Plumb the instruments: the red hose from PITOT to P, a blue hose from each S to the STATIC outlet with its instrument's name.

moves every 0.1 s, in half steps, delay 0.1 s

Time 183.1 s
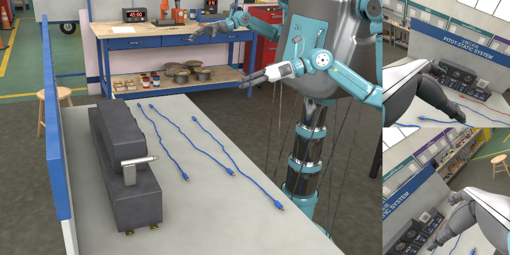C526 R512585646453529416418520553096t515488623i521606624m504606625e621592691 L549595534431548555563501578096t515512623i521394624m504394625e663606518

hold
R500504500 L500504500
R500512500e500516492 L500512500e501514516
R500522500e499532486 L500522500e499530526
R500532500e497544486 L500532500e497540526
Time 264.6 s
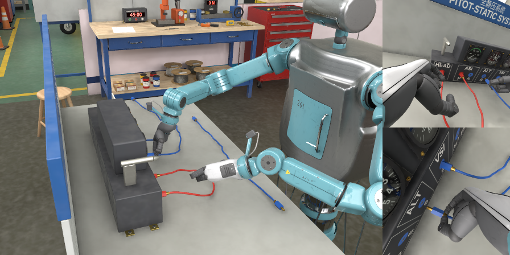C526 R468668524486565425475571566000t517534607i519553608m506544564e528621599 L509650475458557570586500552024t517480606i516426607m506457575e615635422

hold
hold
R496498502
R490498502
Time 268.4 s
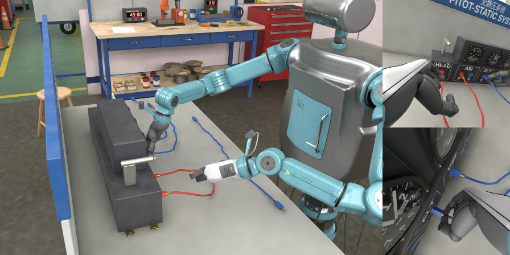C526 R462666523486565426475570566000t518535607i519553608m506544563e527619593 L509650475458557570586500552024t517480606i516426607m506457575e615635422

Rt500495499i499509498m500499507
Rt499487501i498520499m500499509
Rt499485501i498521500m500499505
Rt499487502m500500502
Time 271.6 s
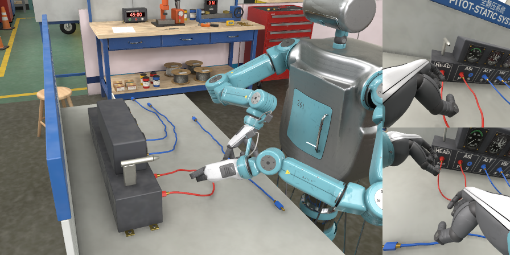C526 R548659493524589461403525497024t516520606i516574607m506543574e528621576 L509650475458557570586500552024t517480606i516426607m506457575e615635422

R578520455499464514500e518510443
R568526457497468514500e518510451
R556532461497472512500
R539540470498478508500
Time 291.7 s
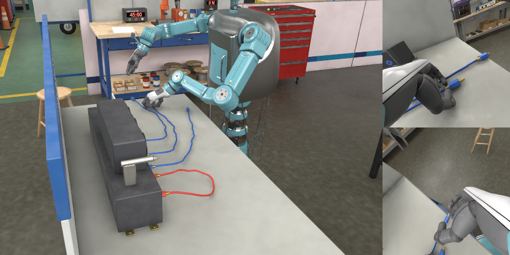C526 R422643694490562422446562556025t516519606i516574607m507544574e460607786 L449680665471592528585511551004t517467605i518441607m506456573e538644614

Lt500500501
Lt500501501
Lt500499501i500502500
R502500496500498502500 Lt500496501i500505500
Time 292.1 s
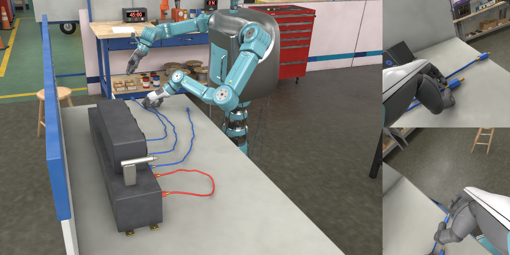C526 R422643694490562422446562556025t516519606i516574607m507544574e460607786 L449680665471592528585511551004t518467606i518439608m507456575e538644614

R504502494
R505502488502494504500 Li501505500
R507502482502492506500 Lt500503500i500501500
R509502478502490508500 Lt500500498i500503498m500500499
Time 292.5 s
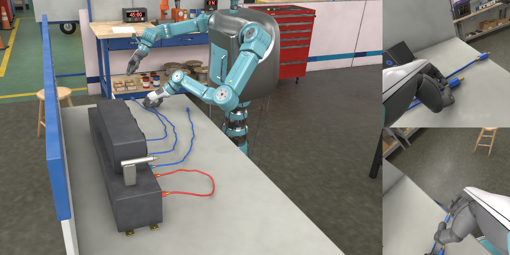C526 R423644691491562422442560555025t516519606i516574607m507544574e460608784 L450679665471592528585511551000t518464606i519443608m507456575e538644614

R511504473502488508500 Lt501496497i501505496m500500497
R513504467502486510500 L500494500500498500500t500493497i501506496
R514504465503486512500 L500484498502496500500t500494498m500500497
R516502463503484514500 L500466494504490496500t500497499i500503499m500500497
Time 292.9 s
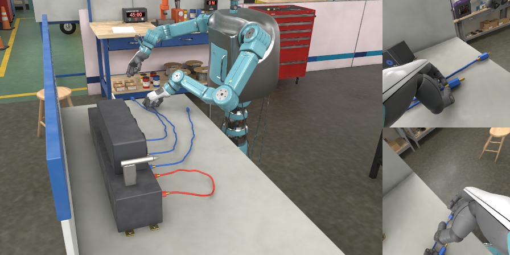C526 R425644686493563423434555551025t516519606i516574607m507544574e459608781 L449679665471592528585511552000t518464605i519444607m507456572e538644614

R516502463503484514500 L499454488508484492500t500499500m500500497
R516504463503484512500 L501454468509476488500t500498500m500500497
R514504463503484512500e495500478 L504462446511472485500m500500497e491484484
R516504463501484514500e497498478 L505474426513470485500m500500497e501482474
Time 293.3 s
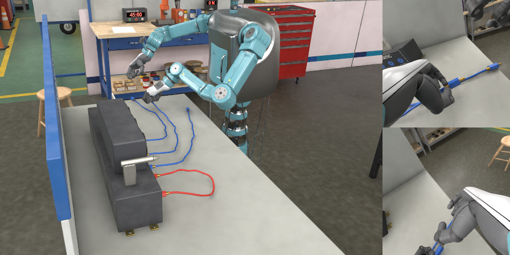C526 R429645678497564423423548543025t516519606i516574607m507544574e459610776 L450670660474592529577502564000t518464606i519444607m507456568e536643614

R516504463501484514500 L504480414515468487500e509484472
R516504463501484512500 L504484412515468487500m500499497e513486471
R514504463499484512500 L506486410515468487500
R516504465499484512500 L506486410515468487500
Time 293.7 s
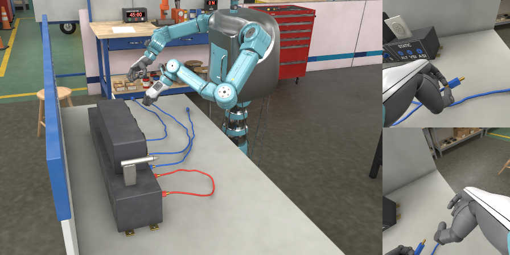C526 R433646670499564423414539534025t516519606i516574607m507544574e458610771 L451666642475591534560487579000t518464606i519444607m507455565e537640608

R516506465499486514500 L506486410516468489500
R516504463499486514500 L506486410518470491500
R516504463499484512500 L506488410518470491500
R516504463499484512500 L506488412518468491500e509482476
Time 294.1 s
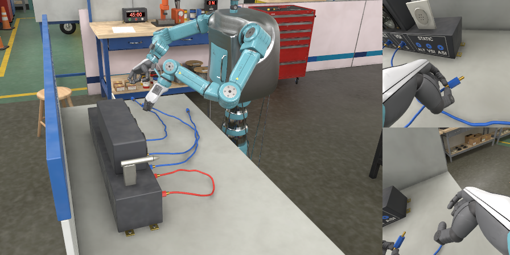C526 R437647661502564423407530522025t516519606i516574607m507544574e458612765 L452663620473587541536470588000t518464606i519444607m507455564e541636602

R514504465497484512500 L506490416518468493500e507482476
R514504465497484512500 L505496422518468495500
R516504463497484512500e501502480 L505502428520470495500
R516504463497484512500e501500478 L503510434520470497500
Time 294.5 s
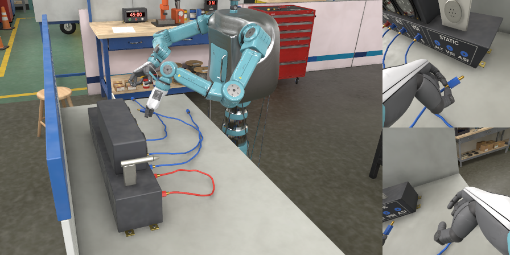C526 R440648653506563422403521510025t516519606i516574607m507544574e459614761 L453661604467583546513456589000t518464606i519444607m507455564e542633598

R514504463495484512500e503504480 L503514438520468499500i501504499
R516506463495484512500 L501516442520468499500t501496498i501504498
R516504465495484512500 L501516442518468501500
R516504465495484512500 L503516442518468503500i501505498m500500499
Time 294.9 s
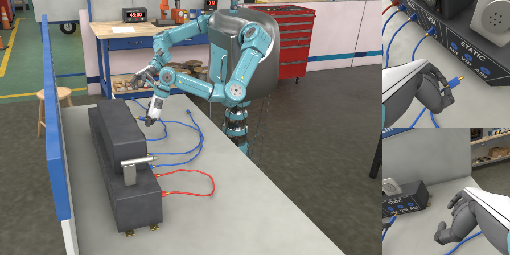C526 R443649647509561421401514499025t516519606i516574607m507544574e459615758 L453664592458576549495444583000t518464606i519444607m507455564e543633597

R514504465495486512500 L503516442518470503500t500495498
R515504467494486510500 L502514444518472503500t501494497i501506497
R513504471494488508500 L498514450516474503500t501493497i501507497
R511504475496490508500 L488510460512480503500t501492496i501507496
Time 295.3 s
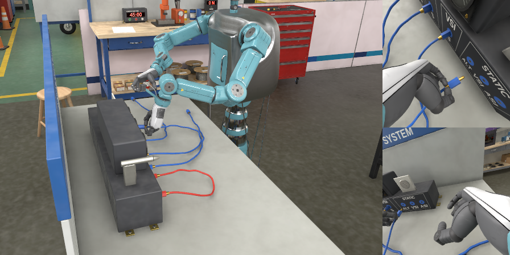C526 R447649639513558420401504487025t516519606i516574607m507544574e461618753 L453667579444568548478432570000t518464606i519445608m507455563e543632597

R507502480496490506500e501498488 L481506471506486502500
R505500486496494504500 L481502483t500494497i500505497
R504500492498496502500 L486500491500498500500t500496499i500503499
R504502496500498502500
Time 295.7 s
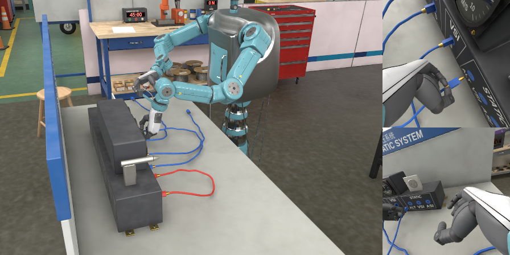C526 R448650635515557419402501482025t516519606i516574607m507544574e461618751 L449668574441565547475430566000t518464606i519445608m507455563e538630598

Lm500500501
L500500500i501504498
hold
hold
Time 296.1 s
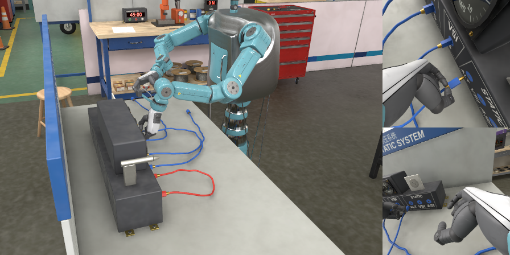C526 R448650635515557420402500481025t516519606i516574607m507544574e461618750 L449668574441565547475430566000t518464607i519445608m507455564e538629598

L496498502
L494496502
L492496500
L490496500
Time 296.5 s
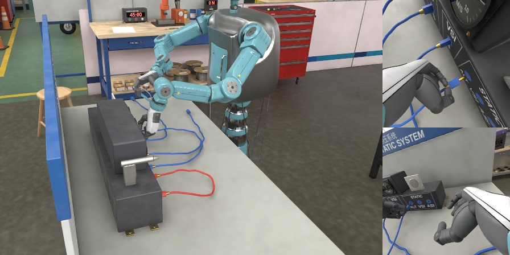C526 R448650635515557420402500481025t516519606i516574607m507544574e461618750 L448667575441565547475430566000t518464607i519445608m507455564e537629598

L488498499
L490498496
L492500496
L494500498
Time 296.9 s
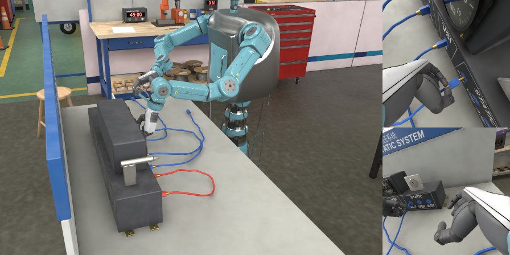C526 R448650635515557420402500482025t516519606i516574607m507544574e461618750 L446667574441566547475430566000t518464607i519445608m507455564e534627598

L496500498
hold
Lt501495497i501505497
Lt501494497i501506497m500500499
Lt501492496i501508496
L498496496t502488493i502511493
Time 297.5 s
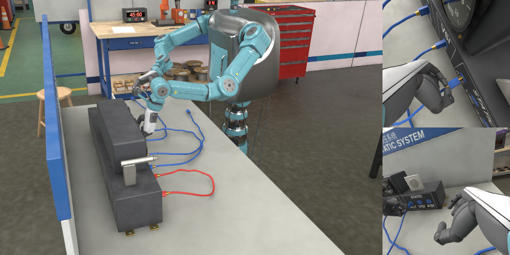C526 R448650635515557420402500481025t516519606i516574607m507544574e461618750 L445667574441566547475430566000t517464607i519445608m507455564e534627599

L498492494t502485491i503513491
L498490492i503513491
L494492492
L488494493
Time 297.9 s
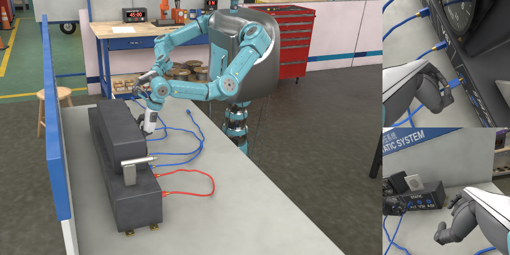C526 R448650635515557420402500481025t516519606i516574607m507544574e461618750 L446666573441566547474430566000t517463606i519445608m507455563e534626598

L484492495500500502500
L480492495
L478490493
L474488491
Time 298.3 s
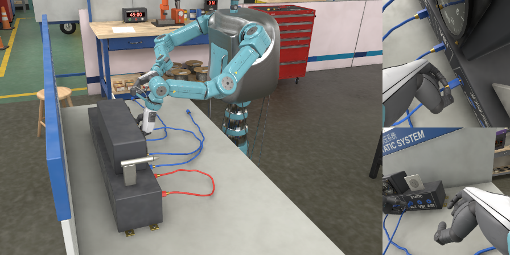C526 R449650635515557420402500481025t516519606i516574607m507544574e461618750 L444666572441566547474429566000t517463606i519445608m507455563e531624599

L474488493
L478486495
hold
hold
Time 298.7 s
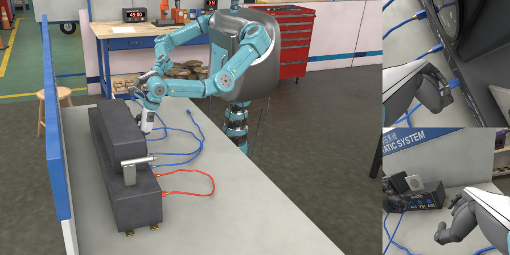C526 R449649635515557420402500481025t516519606i516574607m507544574e461618750 L443666572442566547473429565000t517463606i519444608m507455563e529623599

L486492495
L492496496
L496498498
L498500500
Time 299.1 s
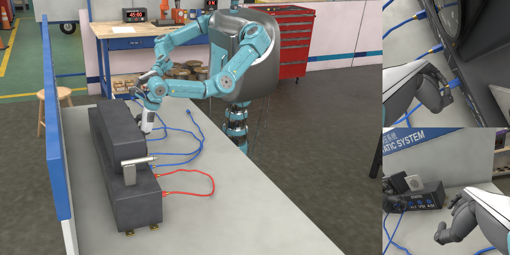C526 R448650635515557420402500482025t516519606i516574607m507544574e461618751 L443666572441565547474429566000t517463606i519444608m507455563e531624599

L500500500
L502500502
L504500502
hold
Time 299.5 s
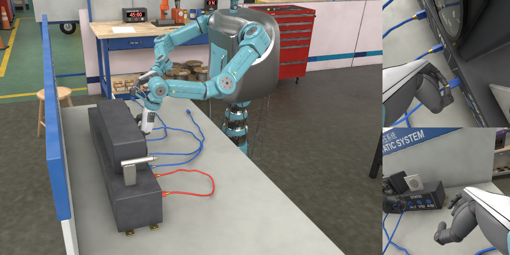C526 R448650635515558420402500482025t516519606i516574607m507544574e461618751 L443666572440565547475429566000t517463606i519445608m507455563e531625599

hold
R498500506 Li503514492
R496500510498500500500 Lt501493497i501506495m500501502
R495500514 L506498500t500507500i499492499m500501507
R495498520498500498500 L510494498t499515501i498482500m499500508
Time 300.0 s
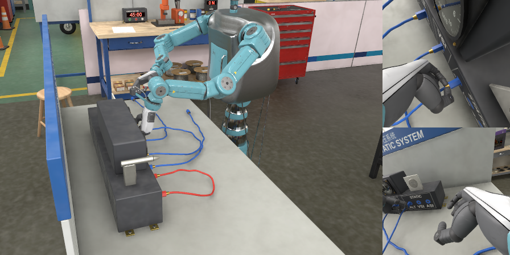C526 R448650636515557419402500482025t516519606i516574607m507544574e461618752 L443666572440565547475429566000t517463606i519445608m507455563e531625599

R491498528496502498500 L520488495498502500500t499517501i498481500m499501508
R487500533494502500500 L528480495496506498500t499514502m500500506
R484502539494500500500e498502542 L536470500494510498500t499506500i499495500
R484502543494500498500e498498546 L536460510492516498500
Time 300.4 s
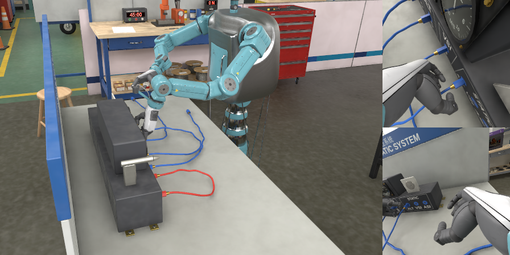C526 R446650641515555418402500482025t516519606i516574607m507544574e461619758 L447663571442566547476430568022t517479607i517426607m506457573e535626597

R484500545494502498500 L526464537488524497500t500500499
R484500543494502498500 L511472564486528497500
R484502545494502498500 L494482588484530497500e502510504
R482502545494500500500 L484488601482532497500
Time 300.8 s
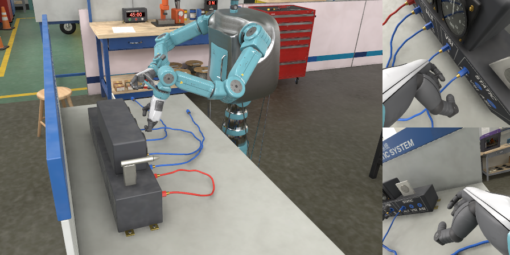C526 R442650651514551415401500483025t516519606i516574607m507544574e462620767 L453656579450571549486437576025t517480607i516425608m507456575e541628595

R482500543494500500500 L481490607482534499500
R484500543494502498500 L479490609482534501500
R484500545494502498500e510498544 L479490609482534501500
R484502545494502498500e510496542 L479490609482534503500
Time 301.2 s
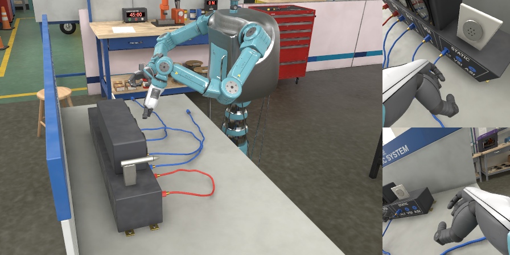C526 R438650661514547413401500484025t516519606i516574607m507544574e464621780 L449654604464580549508450586025t517480607i516425608m507456575e536631600

R484502543494500498500 L479494607482534503500
R484502543494500500500 L479498607482534505500
R484502545494502500500 L475506607482532507500
R484500545494502498500 L471512605482532507500e466502538
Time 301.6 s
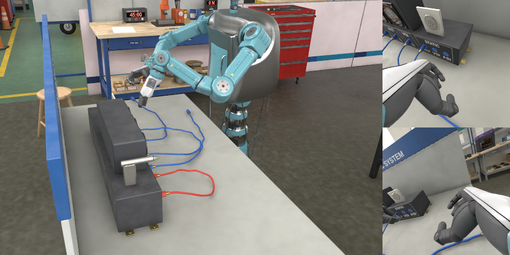C526 R435650670513543411401500485025t516519606i516574607m507544574e467621788 L445653627474585545531463588025t517480607i516425608m507456575e529632607

R482500543494502498500 L469516603482534509500e466500540
R482502543494502498500 L468520601484534509500e468502543
R484502545494502498500 L469522603484532511500e470504547
R484502545494500500500 L469520603485532513500e470502549
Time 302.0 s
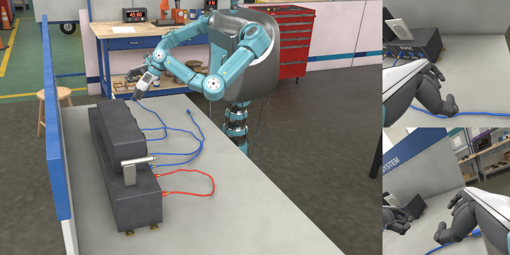C526 R431650680512539409401500487025t516519606i516574607m507544574e471621796 L439657649479589540554477581025t517480607i516425608m507456575e522632617

R482500543492500500500 L471520603487534513500e472502549
R484502543494502498500 L470522601489532513500e474502551
R486502541494502498500 L472528591489530513500e480502547
R488500535 L475534575489526513500
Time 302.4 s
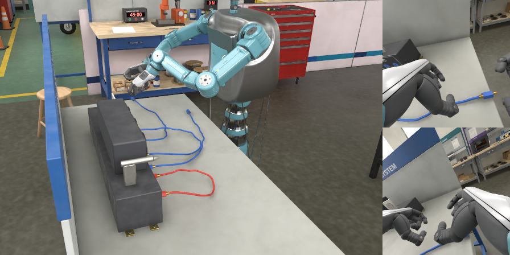C526 R428650689512534407401500487025t516519606i516574607m507544574e475621802 L432662671480592535573490568025t517480607i516425608m507456575e516632627

R487500529496500500500 L482542551492520510500
R489500523496502500500 L487546533496516506500
R495500516 L491538516498510504500
R496500510498500498500 L494526508498506504500
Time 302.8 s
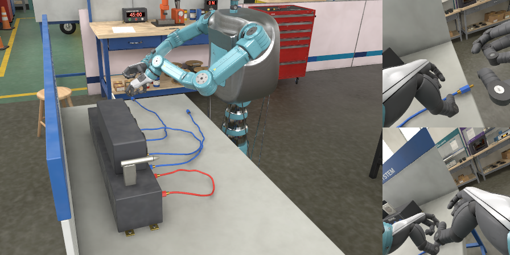C526 R425650695511532406401500488025t516519606i516574607m507544574e478622805 L428671681479592533582498557025t517480607i516425608m507456575e516634633

R498500506 L498512504
R498500502500500500500
L500500500
hold
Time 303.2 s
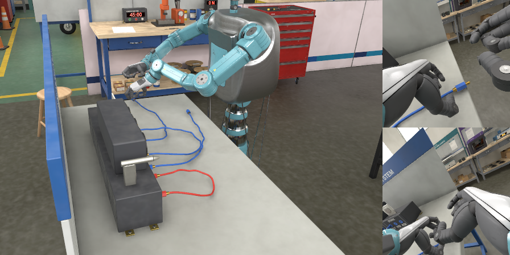C526 R425650696512531406401500488025t516519606i516574607m507544574e478621806 L428673682478592533583500555025t517480607i516425608m507456575e516635633

hold
hold
hold
R502500498
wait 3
L496508504500502500500t500496500i500505500
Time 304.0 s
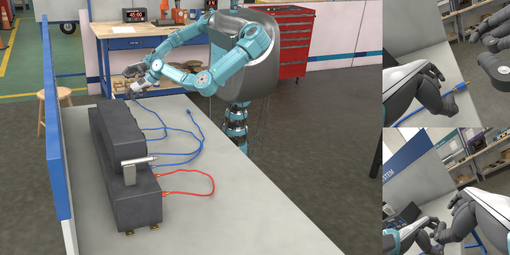C526 R425650696512531406401500488025t516519606i516574607m507544574e478621806 L428673682478592533583500555025t517480607i516425608m507456575e516635633

L494518510
L493526514i500505500
L493528514i501505500
L494524510500502500500t500498500i500505500
